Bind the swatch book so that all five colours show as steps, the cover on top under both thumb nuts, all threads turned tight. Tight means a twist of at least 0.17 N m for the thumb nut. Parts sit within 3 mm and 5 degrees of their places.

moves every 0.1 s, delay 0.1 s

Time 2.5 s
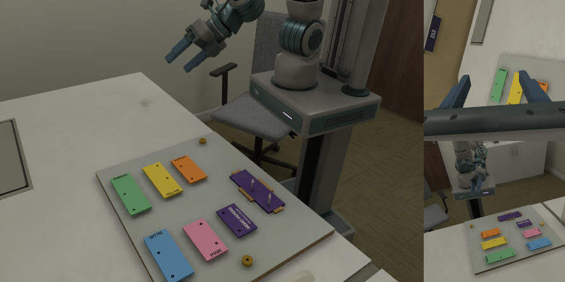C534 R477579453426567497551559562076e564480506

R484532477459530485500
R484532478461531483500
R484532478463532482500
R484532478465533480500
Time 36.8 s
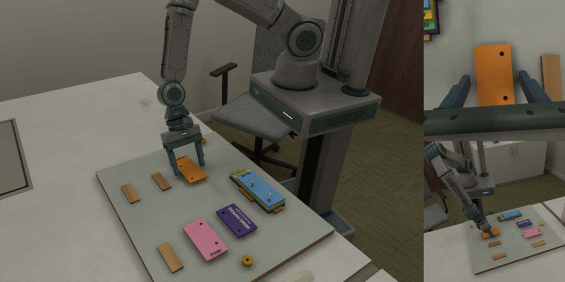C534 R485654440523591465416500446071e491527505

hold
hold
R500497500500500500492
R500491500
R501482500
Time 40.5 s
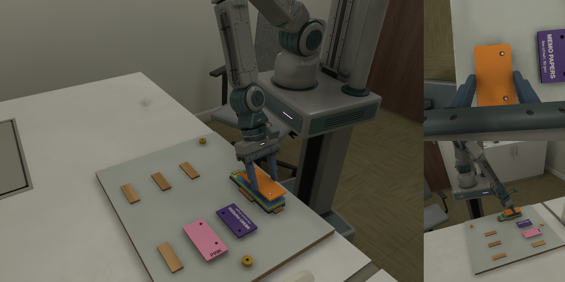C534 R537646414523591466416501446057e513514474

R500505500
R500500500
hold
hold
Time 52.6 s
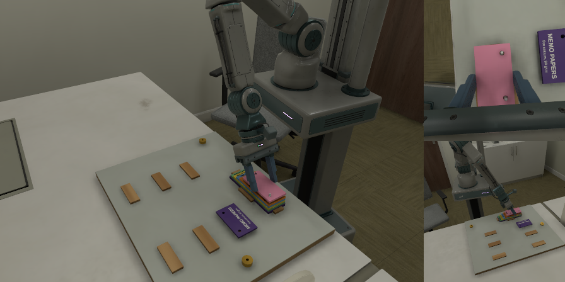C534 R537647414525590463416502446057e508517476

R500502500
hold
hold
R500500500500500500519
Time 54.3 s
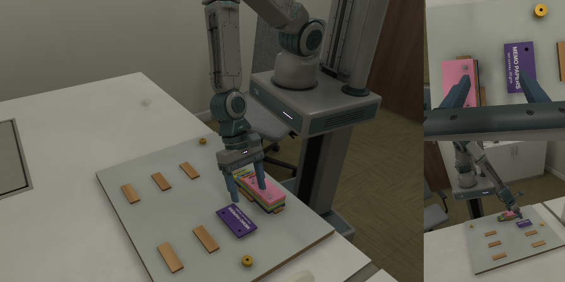C534 R524644400525590464416501446076e511517472

R480512479500500501500
R489510488
R495507495
hold
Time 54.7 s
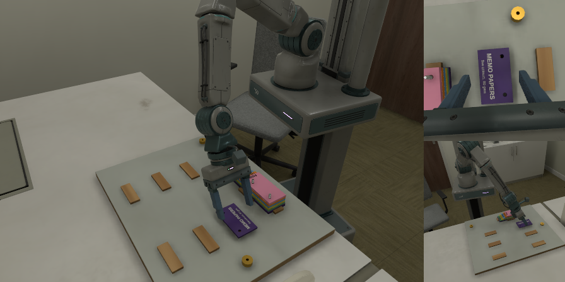C534 R517649392524590464416501446076e510524465

hold
hold
R500500500
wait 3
R501504500
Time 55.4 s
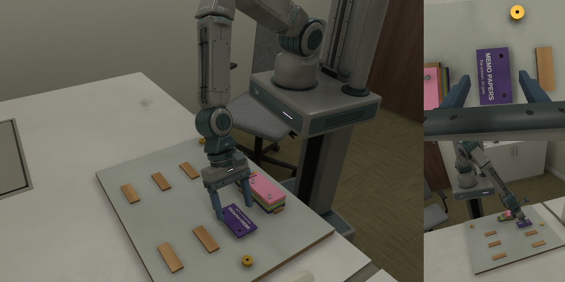C534 R516649392524590464416501446076e509525465

R501509501
R500511501
R500510501
R500507500
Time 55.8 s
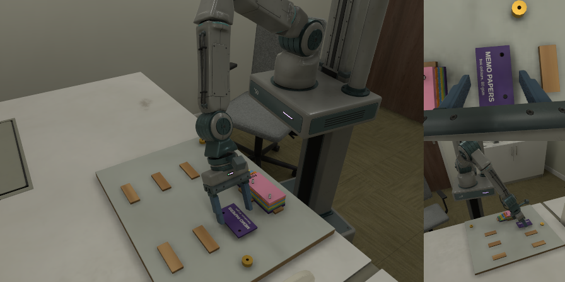C534 R517653392524590464416501446076e508527464

R500504500
hold
hold
R500500500
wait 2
R500500500500500500474
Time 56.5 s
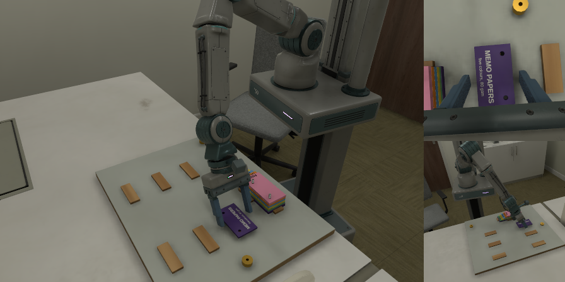C534 R517655392524590464416501446076e508529463

hold
hold
hold
R500497500
R500492500500500500492
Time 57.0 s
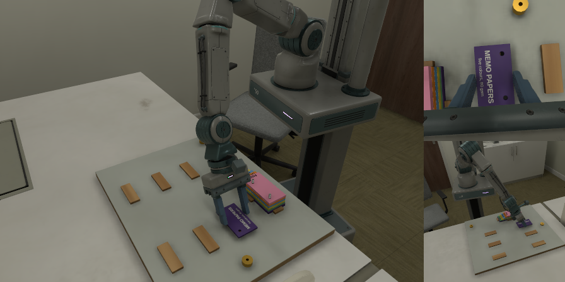C534 R517655392524590464416501446057e508529463

R500483500
R501473501
R505469506
R511473512
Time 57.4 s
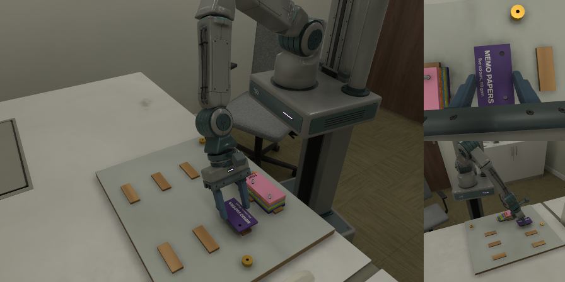C534 R517648392524590464416500446057e510524465

R520482521
R528491530
R533497535
R533500536
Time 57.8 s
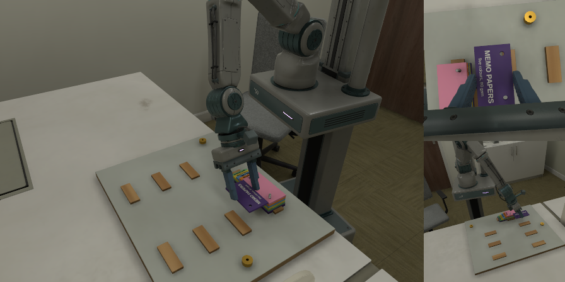C534 R525640400523590464416500446057e514514472

R528503530
R520506520
R511507511
R504506504
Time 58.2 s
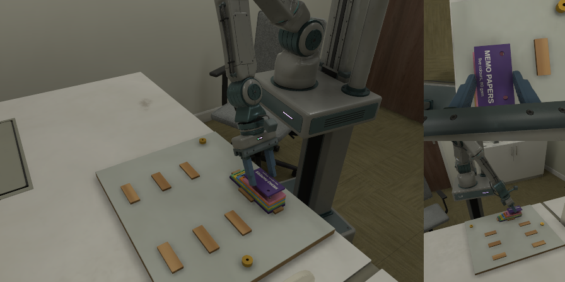C534 R536641413523590464416500446057e514511476

hold
hold
R500500500
hold
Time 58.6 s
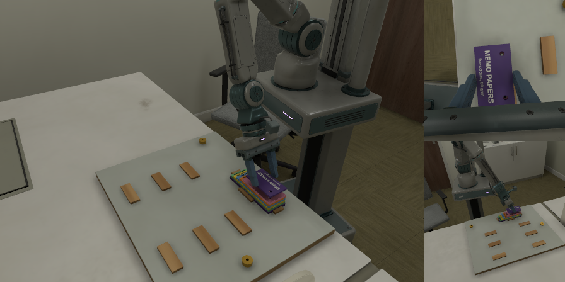C534 R537642414524590464416501446057e513512476

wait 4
R500501500
R500502500
R500503500
R500504500
R500505500
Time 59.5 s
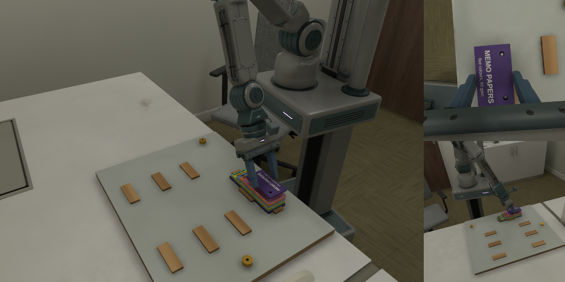C534 R537643414524590464416501446057e512513476

R500506500
R500506500
R500506500
R500504500
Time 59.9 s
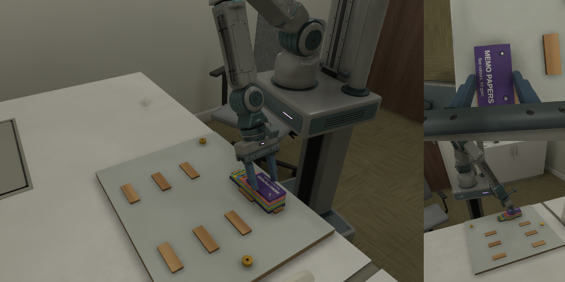C534 R537646414524590464416501446057e511515475

hold
hold
hold
R500500500500500500519
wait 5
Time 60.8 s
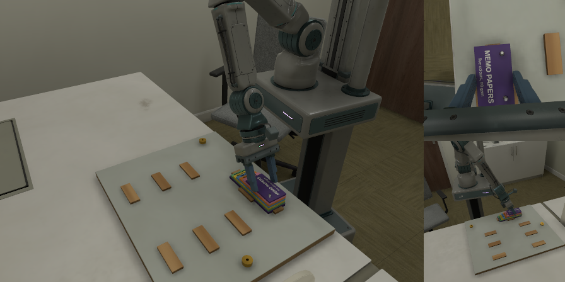C534 R537647414524590464416501446068e510516474

hold
hold
R500497501
R500492501
R499486498500497501500
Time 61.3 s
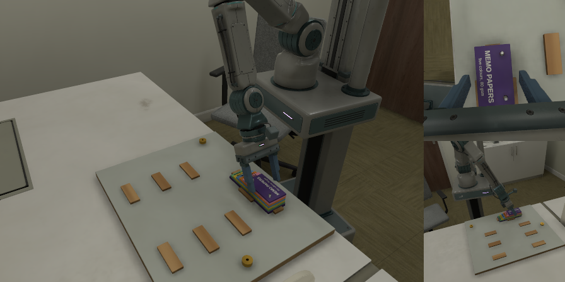C534 R537646414524590464416501446076e511515474

R498482495499492503500
R497484488498483507470
R495491480498473512500
R492498472497464516500
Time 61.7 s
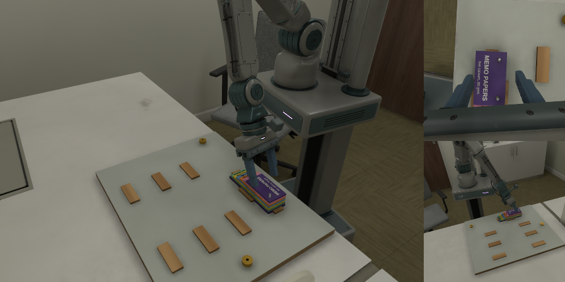C534 R536639410523591466427494432050e516510475

R491503469497458518500e514508474
R490506469497455518500
R490506468498454517500
R491506468499454516500
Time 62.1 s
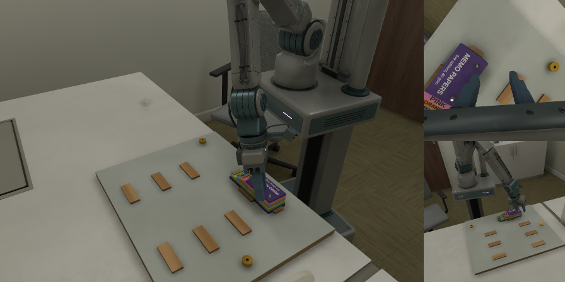C534 R532641397518595475484478404046e522512464

R491506468499454515500
R491506468500453513500
R490506468501453512500
R490506468501453511500
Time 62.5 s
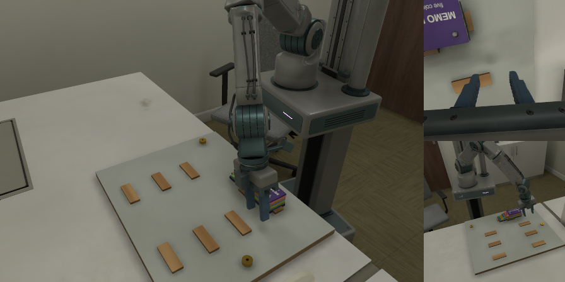C534 R528644384512598485553481417046e522521455

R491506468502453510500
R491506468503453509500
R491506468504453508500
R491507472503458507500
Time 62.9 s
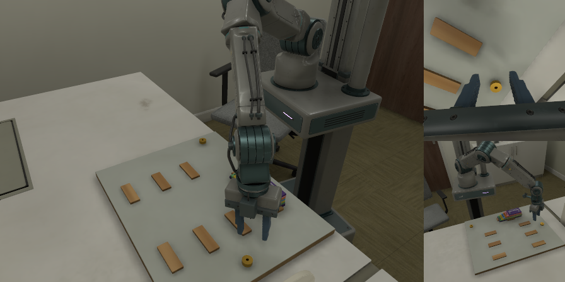C534 R524646370506600495595493471046e521535447

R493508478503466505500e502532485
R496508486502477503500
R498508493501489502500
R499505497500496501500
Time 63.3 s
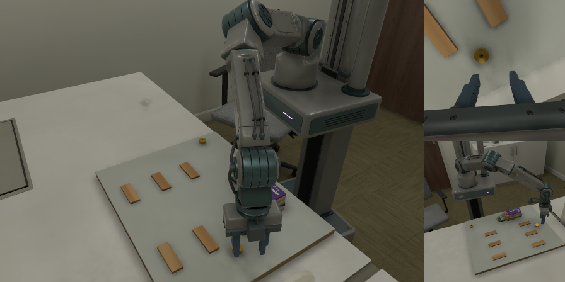C534 R522650362501600500599499514046e522548440

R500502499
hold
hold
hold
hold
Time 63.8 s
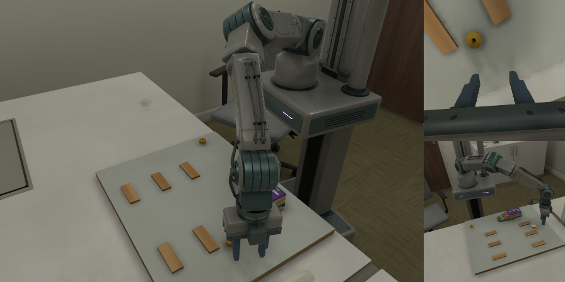C534 R522651361500600500599500516046e522550439

R497500504500506500500
R495500508500512500500
R490499515500522500500
R487499520500530500500
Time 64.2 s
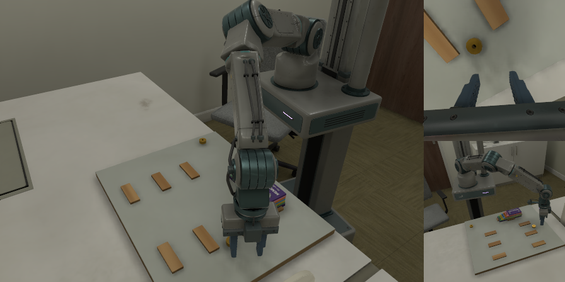C534 R520651364500600500600500504046e522548440

R485500523499534499500
R486500523499533499500
R489500518500526500500
R493499511500517500500
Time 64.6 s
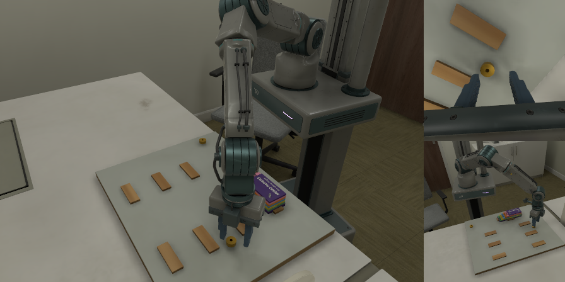C534 R514651373501600499591499458046e520541444

R497500505500508500500
hold
hold
hold
hold
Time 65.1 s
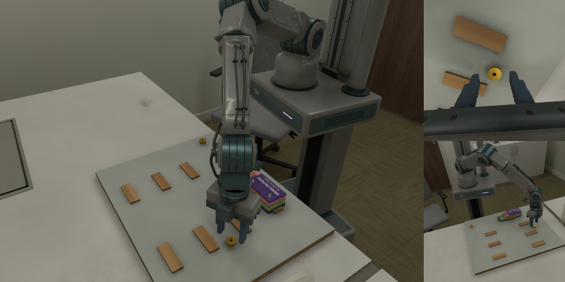C534 R513651375500600499586499448046e520539445

R500505500500507500489
R500510500500514500500
R500513500500513500500
R501511500500509500500
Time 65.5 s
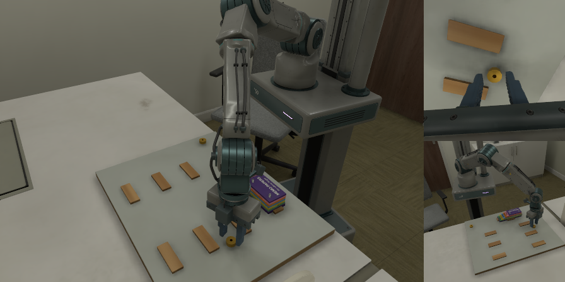C534 R513653375500600499579500438035e520540444

R500508500
R500505500
R500502500500500500500
hold
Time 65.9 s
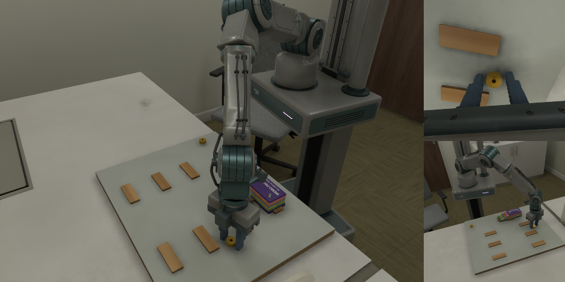C534 R513657375500600500575500434035e521542443

hold
R499500500
hold
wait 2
R500500500500500500477
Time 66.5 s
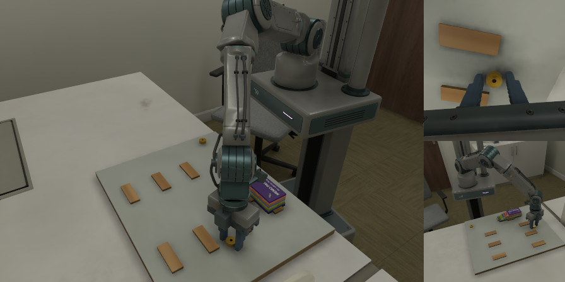C534 R513657375500600500575500434035e521542443

hold
hold
hold
R500497500
R500492501500499500500
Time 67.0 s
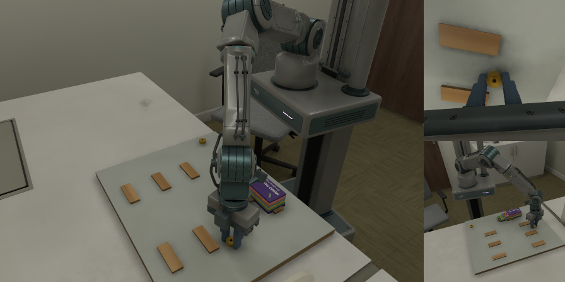C534 R513657375500600500575500434023e521542443

R501488502500493500500
R503485505500483500500e493491509
R506486508500471500500
R508489511501461500500
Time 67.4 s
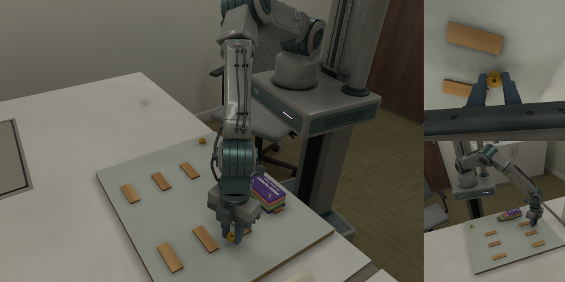C534 R514653376500600500582500443023e520539445

R510493513501454500500
R511495514501451500500
R511495514500450500500
R511494514500450500500e487497514
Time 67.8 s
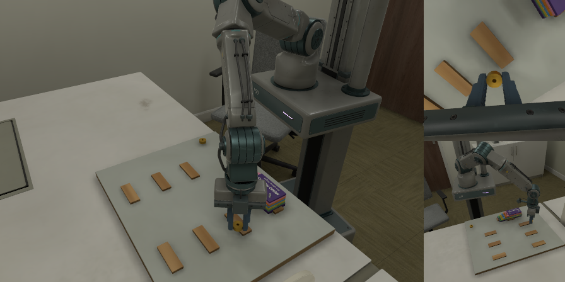C534 R518649381500600500600500503023e516536450

R511495514500450500500e486499514
R510495514500450500500e487499513
R511495514500450500500e489499512
R511495514501450500500e489500512
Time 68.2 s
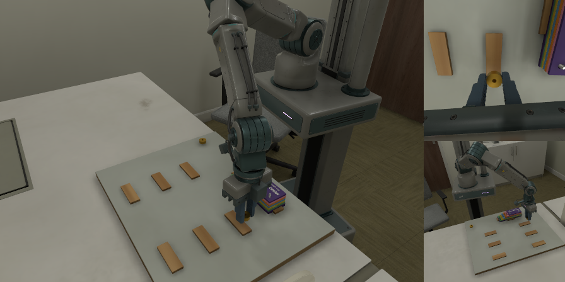C534 R522647386501600500572500569023e511534456

R510495514501450501500e489500512
R510495514500450500500
R511496514500450500500
R511496514500450500500
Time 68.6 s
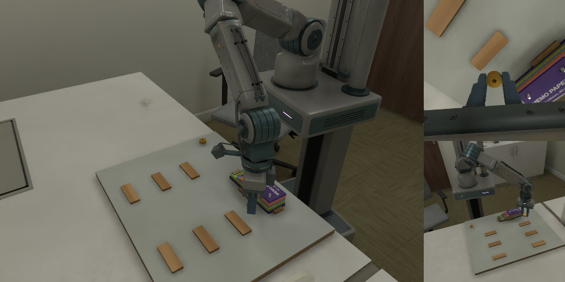C534 R527644392500600500507500600023e506534461

R511495513500450500500
R511494513500450500500e490504511
R510495514500450500500e490505511
R510496514500450500500e491504511
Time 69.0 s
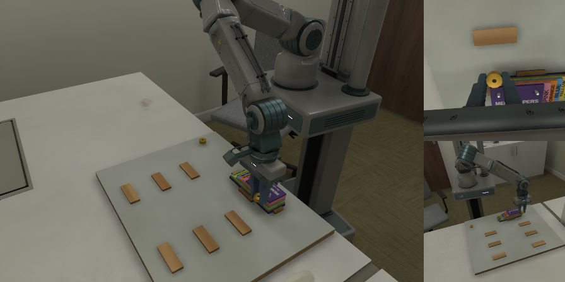C534 R531642398501600500438501578023e502535466

R511495514500450500500e492503510
R511495514500450500500e492504509
R510496513500454500500e493504508
R508499510500462500500e495504505
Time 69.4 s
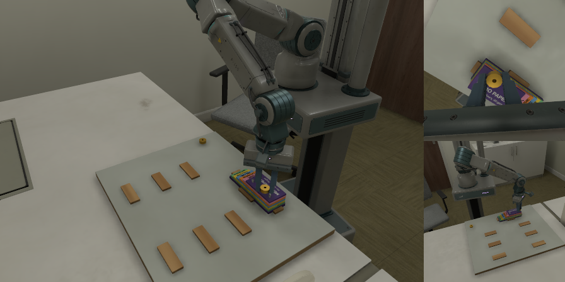C534 R536640404501600500401501516023e499536470

R505501507500474500500e497504502
R503502504500486500500e498503501
R501502502500494500500e499503500
hold
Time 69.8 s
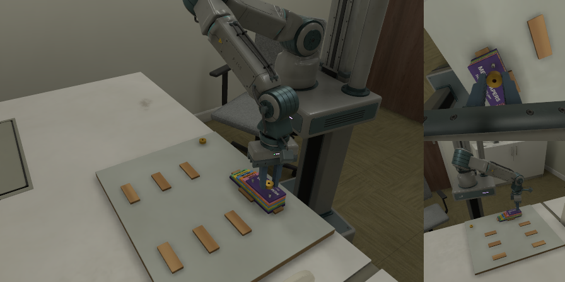C534 R538640407501600500403501476023e497537472

hold
hold
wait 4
R501501495
R502502491
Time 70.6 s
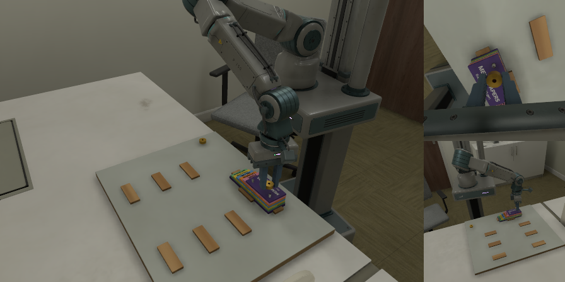C534 R538641407501600500403501474023e497538472

R502503491
R502503493
R501503497
R500504500
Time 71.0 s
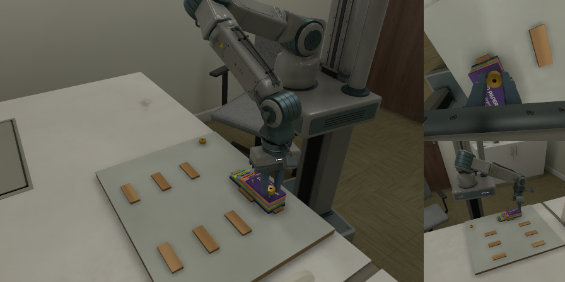C534 R539642403501600500403501474023e498539469

R500503502
R500503502
R500504501
R500505500
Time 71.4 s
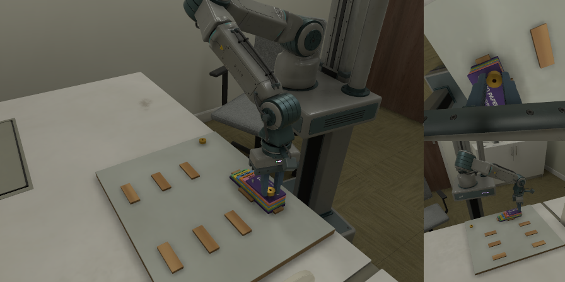C534 R539644404501600500403501474023e498540469

R500503500
hold
hold
R500500500500510501500
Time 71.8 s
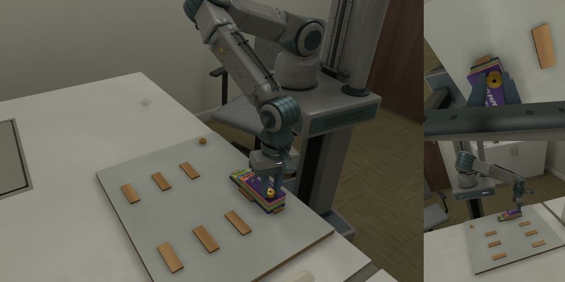C534 R539645404501600500403501474022e498541468

R500500500500529500500
R500501500500542500500
R500501500500547500500
R500501500500548500500
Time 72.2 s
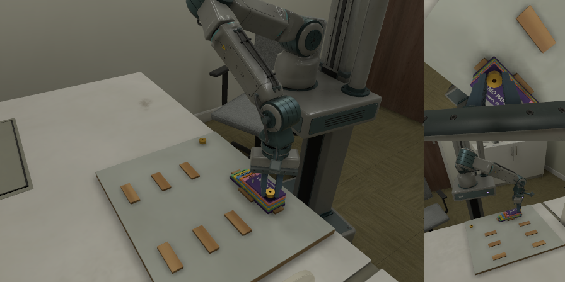C534 R539645404501600500402501518022e500538467

R500501500500548500500
R500500500500548500500
R500500500500547500500
R500500500500547499500
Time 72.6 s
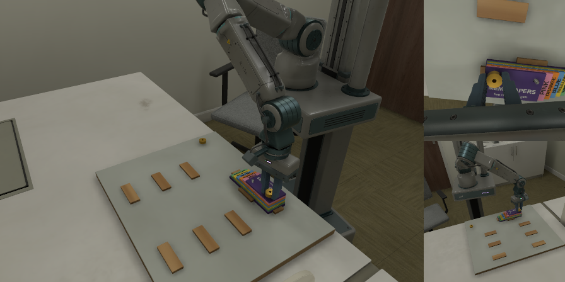C534 R539645404500600500437500577022e504532465

R500500500500548499500
R500500500500548500500
R500500500500548500500
R500500500500548500500
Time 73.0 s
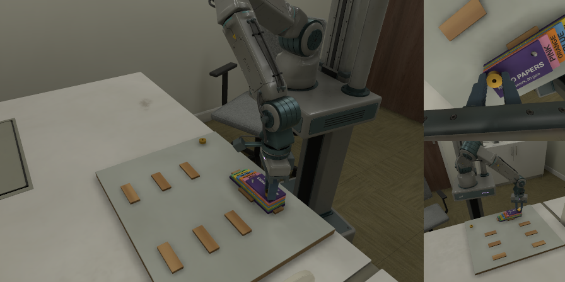C534 R539645404500600500501500600022e510527463

R500500500500547499500
R500500501500547499500
R500500500500548499500
R500501500501548500500
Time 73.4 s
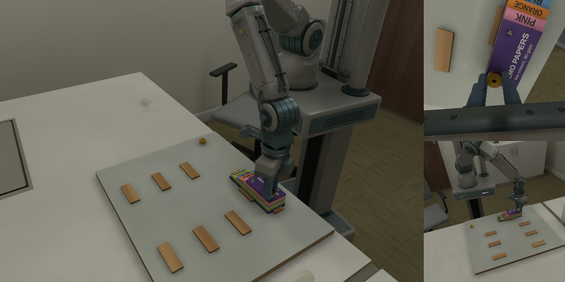C534 R539645404501600500565499576022e516522460

R501500500501547499500
R501500500501547499500
R501501500500548499500
R500501500500548500500
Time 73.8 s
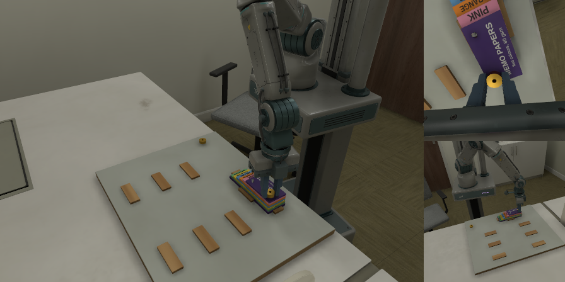C534 R539645404501600501599499517022e524518457

R500501500500547500500
R500500500501547499500
R500501500501548499500
R500501500500548499500
